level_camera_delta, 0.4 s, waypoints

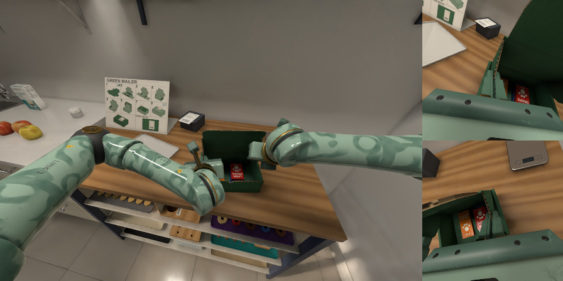R 168 358 346, 3 80 60, 99 8 -15, 2. L -26 371 350, -5 46 89, 99 -6 9, 2. Base. Head 11 39. Camera 503, 0 63 78, 100 0 0

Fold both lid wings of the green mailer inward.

R503523486524493496498 L493524489525507504498 B500500500 E499500
